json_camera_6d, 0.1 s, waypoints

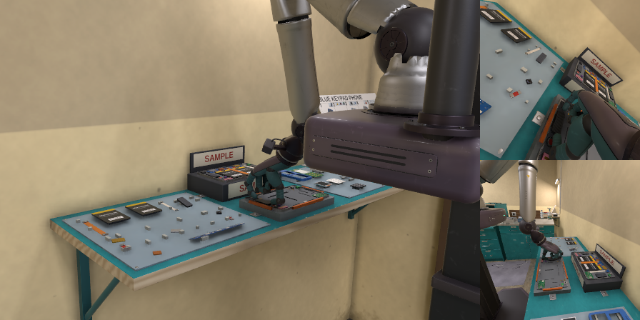R 61 110 1095, -2 98 21, -69 -17 70, 30, tips 14 16 107, 16 79 108, 7 44 70, -9 41 61, -22 40 56. Base. Camera 355, 3 -98 -21
{"arm": {"position": [0.061, 0.110, 1.095], "rotation": [-0.724, 0.125, -0.679, -0.690, -0.166, 0.705], "gripper": 0.030, "thumb": [0.014, 0.016, 0.107], "index": [0.016, 0.079, 0.108], "middle": [0.007, 0.044, 0.070], "ring": [-0.009, 0.041, 0.061], "little": [-0.022, 0.040, 0.056]}, "base": [0.000, 0.000, 0.000]}

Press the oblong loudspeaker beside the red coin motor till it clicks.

{"arm": {"position": [0.061, 0.093, 1.092], "rotation": [-0.724, 0.125, -0.679, -0.690, -0.168, 0.705], "gripper": 0.030, "thumb": [0.014, 0.016, 0.108], "index": [0.016, 0.079, 0.108], "middle": [0.007, 0.043, 0.073], "ring": [-0.009, 0.040, 0.064], "little": [-0.021, 0.039, 0.058]}, "base": [0.000, 0.000, 0.000]}
